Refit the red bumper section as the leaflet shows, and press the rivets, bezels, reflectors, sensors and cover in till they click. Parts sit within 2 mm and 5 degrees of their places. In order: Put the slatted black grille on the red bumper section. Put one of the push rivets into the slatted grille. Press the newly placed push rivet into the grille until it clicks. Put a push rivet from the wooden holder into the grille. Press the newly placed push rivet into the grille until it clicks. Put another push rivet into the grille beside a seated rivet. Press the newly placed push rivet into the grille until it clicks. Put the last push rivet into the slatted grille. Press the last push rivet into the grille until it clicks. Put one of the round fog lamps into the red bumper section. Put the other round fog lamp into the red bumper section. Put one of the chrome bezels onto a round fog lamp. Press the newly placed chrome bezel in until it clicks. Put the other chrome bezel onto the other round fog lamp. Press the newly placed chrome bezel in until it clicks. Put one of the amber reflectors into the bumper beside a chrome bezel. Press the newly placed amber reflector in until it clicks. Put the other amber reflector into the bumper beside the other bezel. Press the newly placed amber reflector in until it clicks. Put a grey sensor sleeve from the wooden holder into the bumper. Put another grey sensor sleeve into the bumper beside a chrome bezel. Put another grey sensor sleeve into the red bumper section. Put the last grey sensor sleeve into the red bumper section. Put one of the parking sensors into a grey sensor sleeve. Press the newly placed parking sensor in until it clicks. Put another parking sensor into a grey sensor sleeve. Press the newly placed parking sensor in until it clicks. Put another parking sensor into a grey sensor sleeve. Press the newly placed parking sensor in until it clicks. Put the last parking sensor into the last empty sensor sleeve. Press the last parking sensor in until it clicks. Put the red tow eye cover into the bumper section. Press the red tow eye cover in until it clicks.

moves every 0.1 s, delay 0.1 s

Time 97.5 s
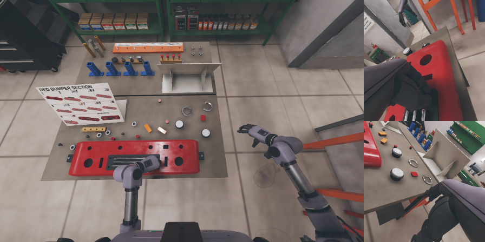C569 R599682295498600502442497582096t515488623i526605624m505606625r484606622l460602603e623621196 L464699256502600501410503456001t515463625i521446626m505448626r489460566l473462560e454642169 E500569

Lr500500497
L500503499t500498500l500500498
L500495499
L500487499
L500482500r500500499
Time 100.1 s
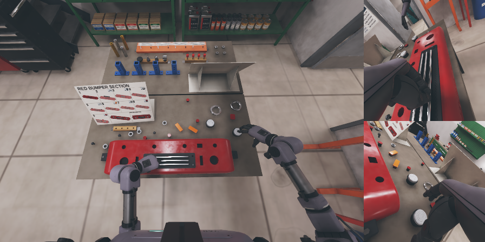C569 R593680294498600502443497582096t515488623i526605624m505606625r484606622l460602603e616619194 L456690255502600501410502456000t515459624i521448626m505450625r489460562l473462556e448640168 E500569

hold
hold
hold
L489500508
L477500516500501500500t500501500i500499500m500498500
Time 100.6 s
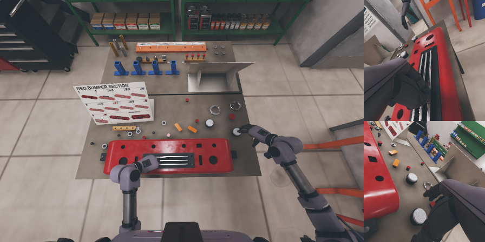C569 R593680294498600502443497582096t515488623i526605624m505606625r484606622l460602603e616619195 L457690255502600501410502456000t515459624i521448626m505450625r489460562l473462556e448640168 E500569

L464499525t500508500i501491500m500490500r500500502l500501502
L459500529500501500500t500515500i501484501m500483500r500500503l500501503
L456500531500502500500t500515500i502484500m500484500r500500503
L457500530i501491499
L457500531i500497499
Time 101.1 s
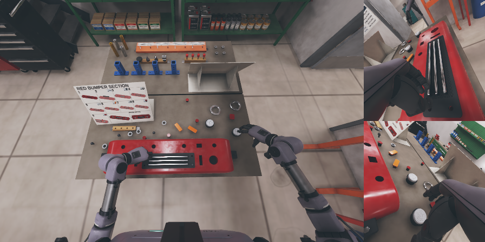C569 R593680294498600502443497582096t515488623i526605624m505606625r484606622l460602603e616619195 L440690267502600501409502458024t515472624i522433626m505434625r489460565l473462559e415641179 E500569

L457500531501501500500i500499500
L456500531501502500500
L456500531
L457500531500501500500
L457500531500502500500
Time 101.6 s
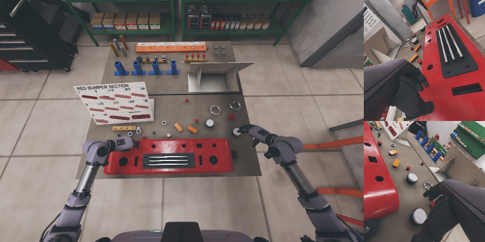C569 R593680294498600502443497582096t515488623i526605624m505606625r484606622l460602603e616619194 L418690283502600501408502461031t515477624i523430625m505431625r489460566l473462559e390633195 E500569

L457499531
L458499530500501500500
L459500529500501500500
L461500528500502500500
L467500524
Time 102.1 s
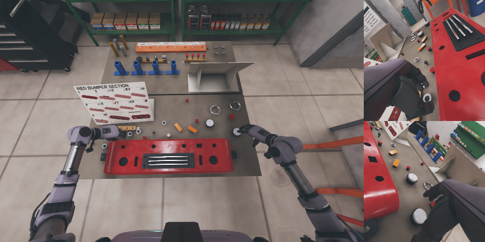C569 R593680294498600502443497582096t515488623i526605624m505606625r484606622l460602603e616619195 L396690298503600501407503463031t515477624i523430625m505431625r489460566l473462559e384629214 E500569

L477500517
L488501508
hold
hold
hold
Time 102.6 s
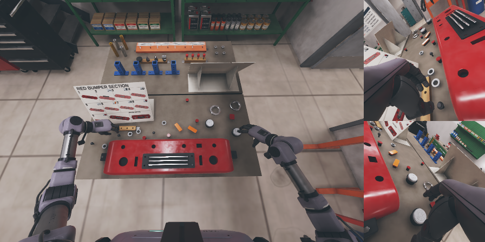C569 R593680294498600502443497582096t515488623i526605624m505606625r484606622l460602603e616619194 L385690306503600501407503464031t515477624i523430625m505431625r489460566l473462559e385627225 E500569

hold
L500500500
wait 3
L499510501500504500500
L497520502500507500500
L497529502501507500500
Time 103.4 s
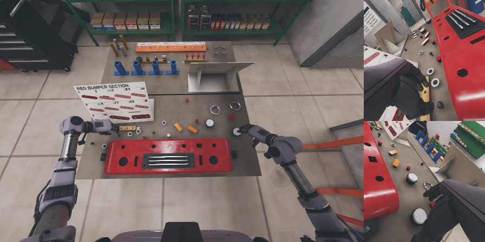C569 R593680294498600502443497582096t515488623i526605624m505606625r484606622l460602603e616619195 L385691306503600501406503466031t515477624i523430625m505431625r489460566l473462559e386628226 E500569

L498532501501505501500
L499529500
L500522500
L499517500
L500512500
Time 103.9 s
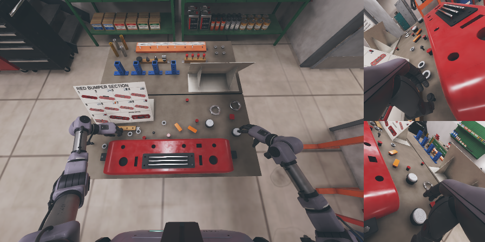C569 R593680294499600502443497582096t515488623i526605624m505606625r484606622l460602603e616619195 L384705306503600501404503473031t515477624i523430625m505431625r489460566l473462559e393630236 E500569

L500507501
hold
hold
Lt500499500i500502500m500501500
L500500499t500495500i500505500m500504500
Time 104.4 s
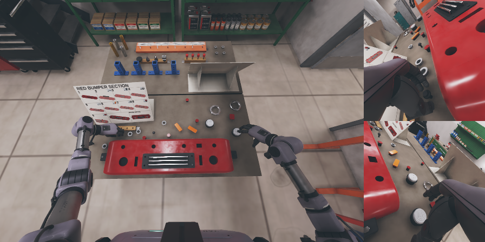C569 R593680294498600502443497582096t515488623i526605624m505606625r484606622l460602603e616619195 L384709307502600502404503473031t515477624i523430625m505431625r489460566l473462559e395630239 E500569

Li500505500m500504500
Lt500496500i500505500m500504500
Lt500497500i500505500m500504500
Lt500497500i500505500m500504500
Lt500497500i499505500m500505500
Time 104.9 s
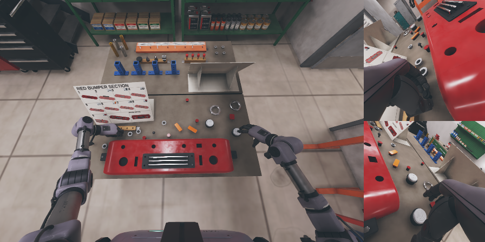C569 R593680294498600502443497582096t515488623i526605624m505606625r484606622l460602603e616619195 L384709306502600501404502473020t515471624i522437625m505436625r489460566l473462559e395630238 E500569

Lt500496500i499506500m500505500
Lt500501500i500501499m500505500
Lt500499500i500502499m500501500
L500499500t501496499i500502499r500500499l500500499
L500493500r500500498l500500498
